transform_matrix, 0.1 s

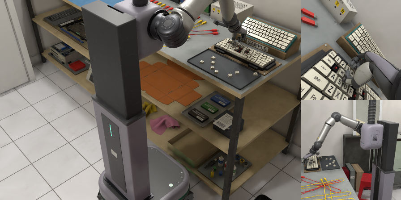R 597 -91 29, 0 0 -100, 100 -5 0, 9, tips 15 24 91, 15 55 92, 5 36 62, -8 34 55. Base. Camera -784 -1043 976, 50 60 -62, 75 -66 -4
matrix: 0.054 0.999 0.001 0.597 0.999 -0.054 0.003 -0.091 0.003 0.001 -1.000 0.029; gripper: 0.009; thumb: 0.015 0.024 0.091; index: 0.015 0.055 0.092; middle: 0.005 0.036 0.062; ring: -0.008 0.034 0.055
base: 0.000 0.000 0.000

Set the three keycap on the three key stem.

matrix: 0.097 0.995 -0.003 0.596 0.995 -0.097 -0.004 -0.090 -0.004 -0.003 -1.000 0.029; gripper: 0.011; thumb: 0.015 0.023 0.091; index: 0.014 0.056 0.092
